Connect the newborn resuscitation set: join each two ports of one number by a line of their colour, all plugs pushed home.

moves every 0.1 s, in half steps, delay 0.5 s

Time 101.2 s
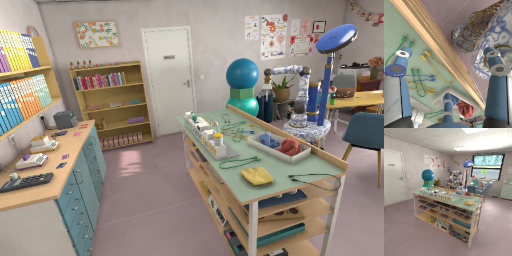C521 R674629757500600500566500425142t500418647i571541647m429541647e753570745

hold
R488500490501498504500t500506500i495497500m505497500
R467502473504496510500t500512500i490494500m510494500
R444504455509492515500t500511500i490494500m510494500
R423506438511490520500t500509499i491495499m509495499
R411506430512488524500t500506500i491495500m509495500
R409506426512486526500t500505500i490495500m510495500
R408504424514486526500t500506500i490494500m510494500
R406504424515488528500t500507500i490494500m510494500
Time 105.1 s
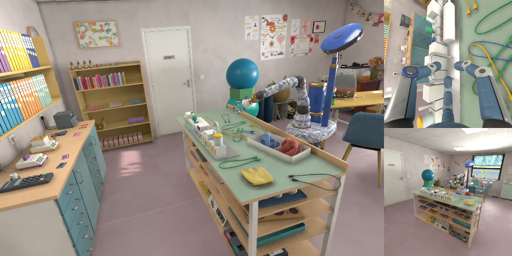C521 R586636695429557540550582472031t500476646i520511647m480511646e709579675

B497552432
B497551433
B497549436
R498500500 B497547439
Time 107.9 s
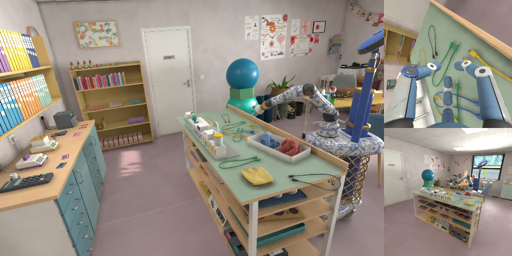C521 R637664737469557576522582447031t500476646i520511647m480511646e711588640

R500508502
hold
R500498500
hold
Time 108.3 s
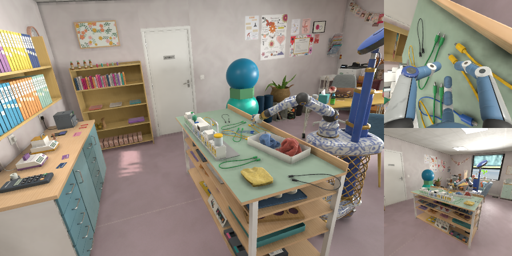C521 R637685739469558575522581446031t500476646i520511647m480511646e699604635

hold
hold
R500498500
hold
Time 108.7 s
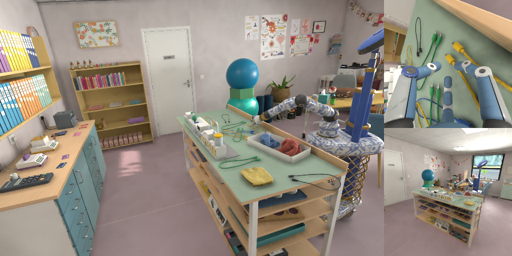C521 R637687739469558575522581446031t500476646i520511647m480511646e697607636

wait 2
R495510517
R489518534
R488522538
R489522530
R491518522
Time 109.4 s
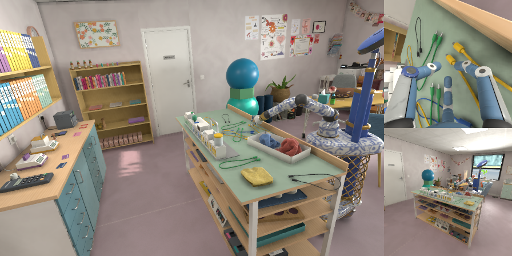C521 R637687739469558575522581446031t500476646i520511647m480511646e697606636

R496516515
R497516509
R497514507t500502500i497499500m502499500
R499512504t500507500i492497500m507496500
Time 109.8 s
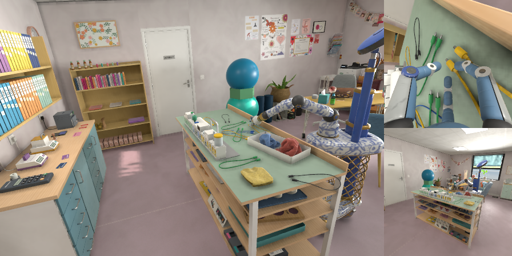C521 R635691746470558575522581446031t500476646i520511647m480511646e694610641

R498508502t500511500i489497500m510494500
R498508502t500510500i495500500m504498500
Rt500504500i499503500m500500499
R498506500i495502499m505499498
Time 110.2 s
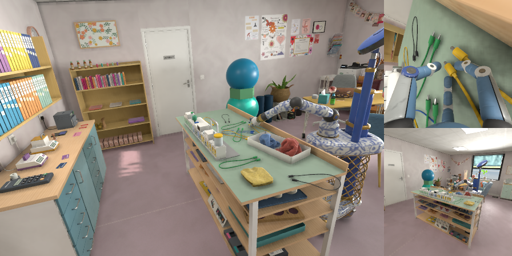C521 R634694749470558575522581446030t500476646i521510647m480511646e692613644

Rt500502498i491500497m510496496
R498506500t500505497i488499496m512495495
R498506500
hold
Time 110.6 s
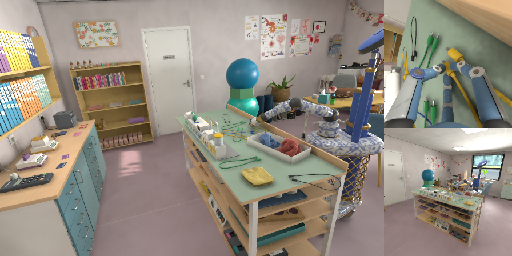C521 R634695749470558575522581446014t500487646i515503647m485507647e691615644

hold
hold
R498502500
R498484500
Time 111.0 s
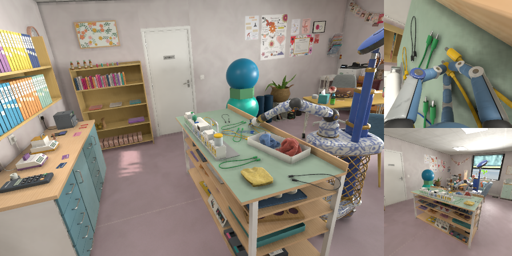C521 R634696749470558575522581446011t500488645i514501646m486506646e691615644

R498460500
R500426500500498502500
R500398500505496505500
R500382500510490511500
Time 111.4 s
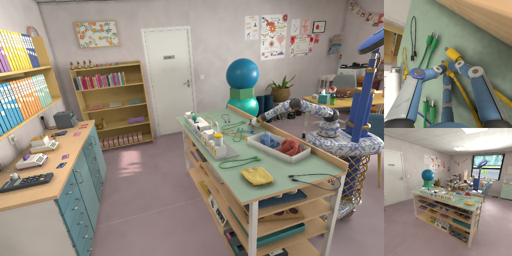C521 R634696749470558575522581446011t500488645i514501646m486505646e691615644

R498376498516484514500
R500374498519482517500
R500374498521480519500e519492446
R500374498521480519500e515496455
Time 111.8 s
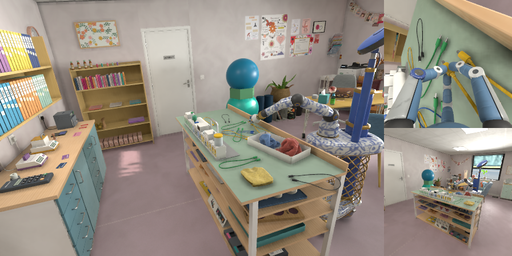C521 R633684749468558575522582447010t500490645i514502646m486506647e695608645

R498372498523482518500e512500462
R497374496523482518500e507502470
R498374498524480520500e505504479
R498376500524480520500e504500489
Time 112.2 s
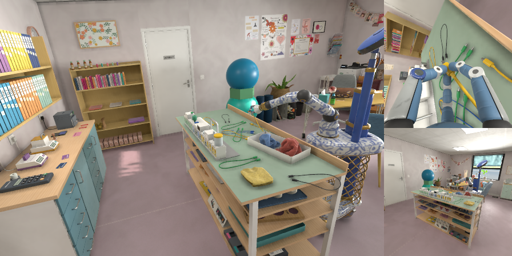C521 R633660749456547576519588457010t500490645i514502646m486506647e702599638

R498376498523482518500e504498497
R500374498521482519500
R498376498524480520500
R498376500524482520500
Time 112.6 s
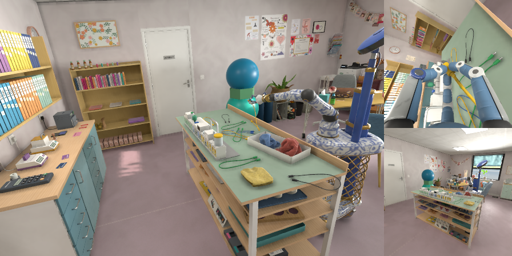C521 R632629749438525574510597477010t500490644i514502646m486506647e706596630

R498378500524482520500
R500378500522482521500
R498380500522482521500
R500394500521484519500
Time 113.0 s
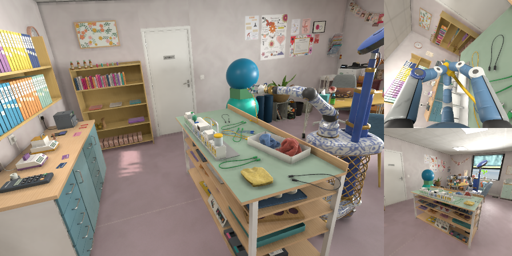C521 R631605749427506568500600491010t500490644i514502646m486506647e708594630

R502412498519486517500
R503428495517486515500
R505436493517486515500
R505440493517488515500
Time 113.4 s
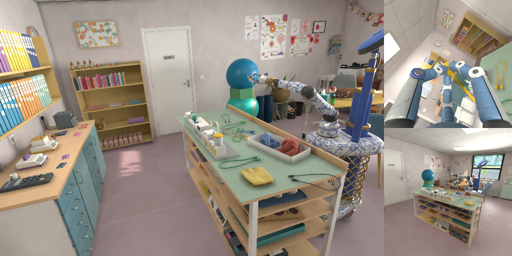C521 R630573749419482555484598509010t500490644i514502646m486506647e708592635

R505442493517488515500
R509438490517488515500
R513432490515488516500
R516418485515488516500
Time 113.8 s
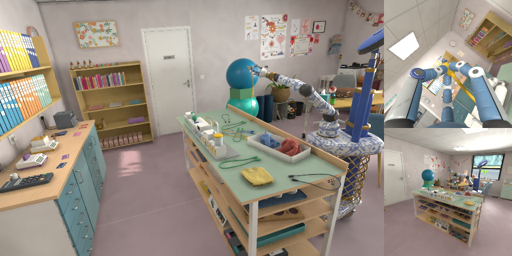C521 R631554748417465543471594519010t500490644i514502646m486506647e708590643

R519406481517488515500
R521402480517488515500
R521402480517490515500
R521402480515490516500
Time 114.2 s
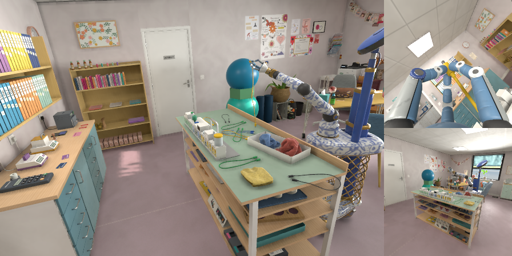C521 R632540746418451530458587528010t500490644i514502646m486506647e708590650

R521404480514488514500
R518422485512490512500
R513446490508494511500
R505472493
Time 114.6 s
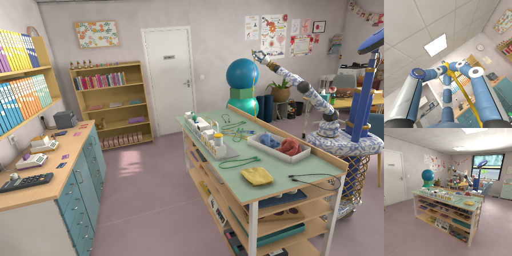C521 R636518742423439517446577533010t500490644i514502646m486506647e710587658

hold
hold
R500500502
hold
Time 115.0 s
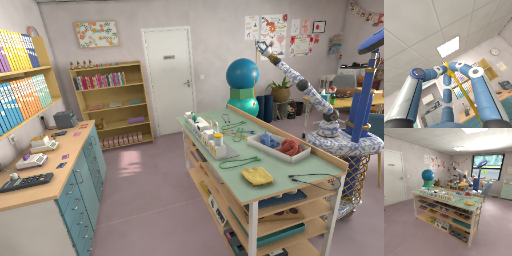C521 R641499738428430505437568537010t500490644i514502646m486506647e714585670

hold
hold
hold
hold
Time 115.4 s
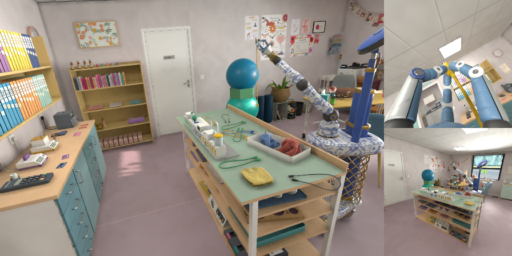C521 R641497737430429504435567537010t500490644i514502646m486506647e715585672

hold
hold
hold
hold
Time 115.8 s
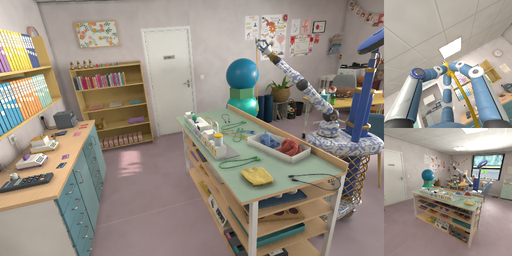C521 R641497737430429504435567537010t500490644i514502646m486506647e715585673

hold
hold
hold
hold
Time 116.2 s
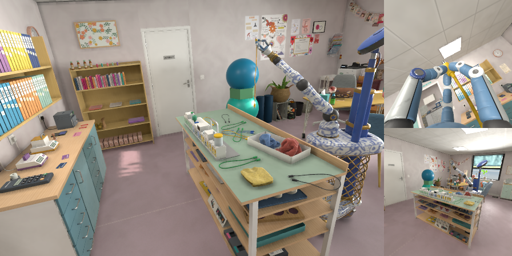C521 R641497737430429504435567537010t500490644i514502646m486506647e715585673

hold
Rt500501500
hold
hold
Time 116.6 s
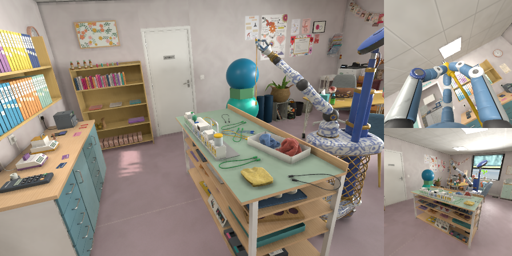C521 R641497737430429504435567537010t500490644i514502646m486506647e715585673

Rt500502499
hold
hold
hold
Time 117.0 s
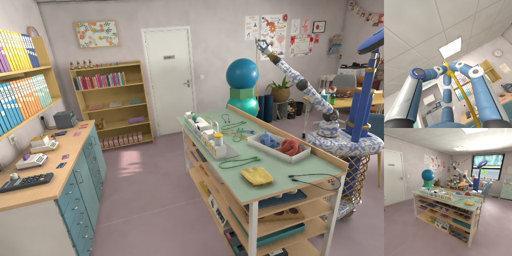C521 R641497737430429504435567537010t500490645i514502646m486506647e715585673

hold
hold
hold
hold
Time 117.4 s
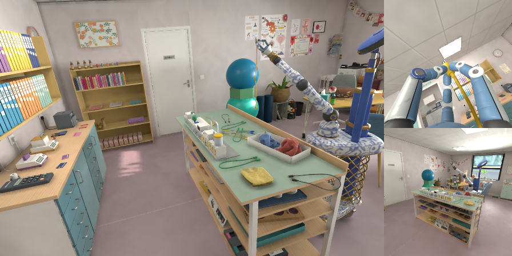C521 R641497737430429504435567537010t500490645i514502646m486506647e715585673

hold
hold
hold
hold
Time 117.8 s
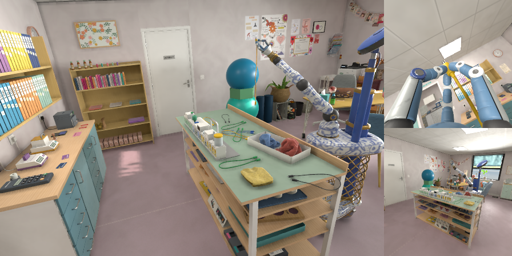C521 R641497737430429504435567537010t500490645i514502646m486506647e715585673

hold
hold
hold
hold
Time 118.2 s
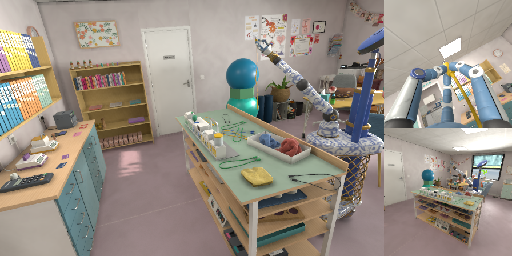C521 R641497737430429504435567537010t500490645i514502646m486506647e715585673

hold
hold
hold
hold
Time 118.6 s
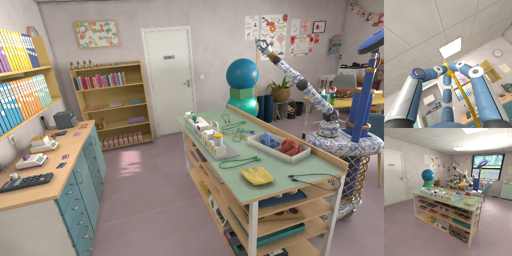C521 R641497737430429504435567537010t500490645i514502646m486506647e715585673

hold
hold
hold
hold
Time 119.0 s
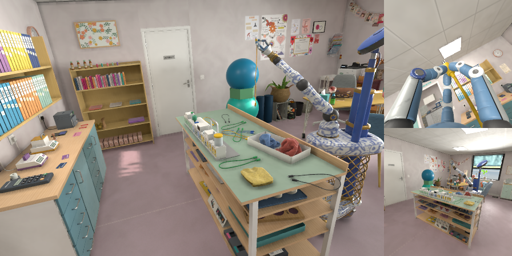C521 R641497737430429504435567537010t500490645i514502646m486506647e715585673

Rm512496495
hold
hold
hold
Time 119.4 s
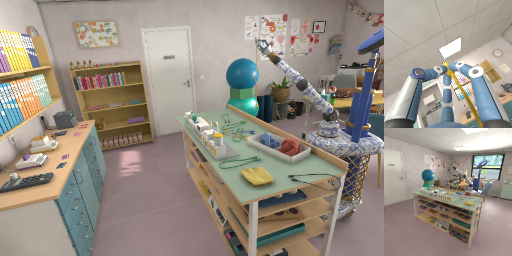C521 R641497737430429504435567537010t500490645i514502646m486506647e715585673

hold
hold
hold
hold
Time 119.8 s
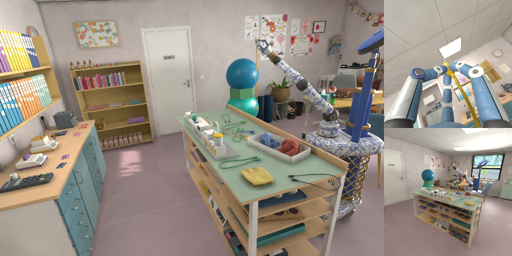C521 R641497737430429504435567537010t500490645i514502646m486506647e715585673

hold
hold
hold
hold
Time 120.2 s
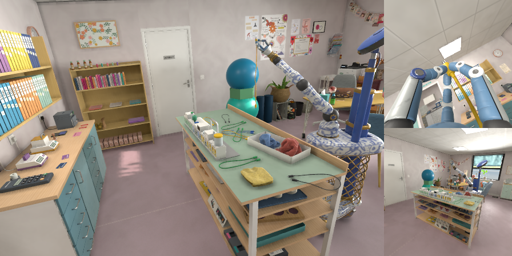C521 R641497737430429504435567537010t500490645i514502646m486506647e715585673

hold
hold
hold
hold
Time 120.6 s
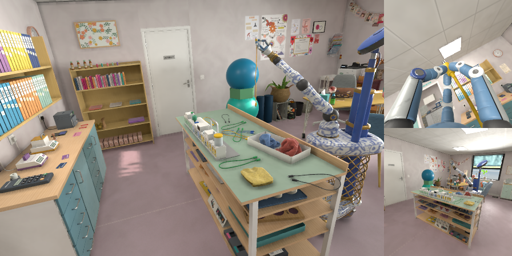C521 R641497737430429504435567537010t500490645i514502646m486506647e715585673

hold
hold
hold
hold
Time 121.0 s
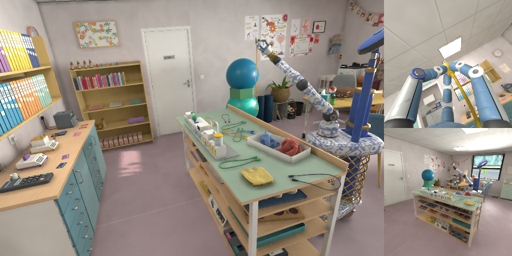C521 R641497737430429504435567537010t500490645i514502646m486506647e715585673

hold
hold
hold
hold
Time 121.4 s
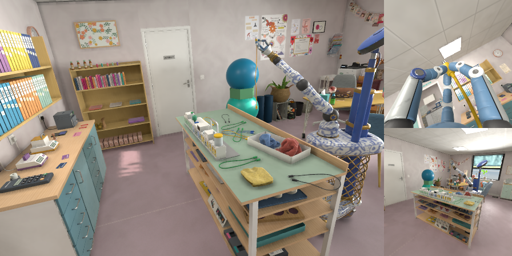C521 R641497737430429504435567537010t500490645i514502646m486506647e715585673

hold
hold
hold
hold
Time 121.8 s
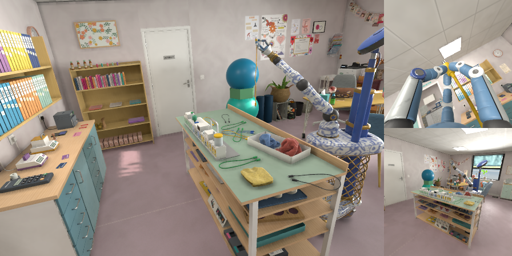C521 R641497737430429504435567537010t500490645i514502646m486506647e715585673

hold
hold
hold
B499501499
